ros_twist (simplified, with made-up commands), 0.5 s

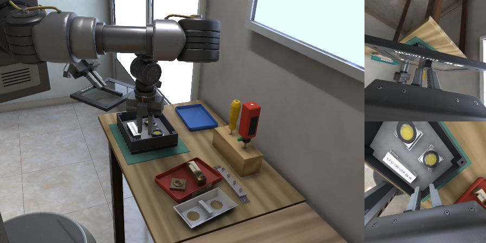R 367 -302 76, 0 1 -100, 61 -79 -1, 22. L 390 -9 121, 21 -79 -58, 96 27 -1, 11. Base. Camera -219 -1026 658, 63 59 -50, 71 -70 6

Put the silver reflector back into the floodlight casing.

right_twist: {linear: {x: -0.016, y: -0.097, z: -0.009}, angular: {x: 0.00, y: 0.01, z: -0.72}}
right_gripper: {position: 0.022}
left_twist: {linear: {x: 0.000, y: 0.000, z: 0.000}, angular: {x: 0.00, y: 0.00, z: 0.00}}
left_gripper: {position: 0.000}
cmd_vel: {linear: {x: 0.000, y: 0.000}, angular: {z: 0.000}}
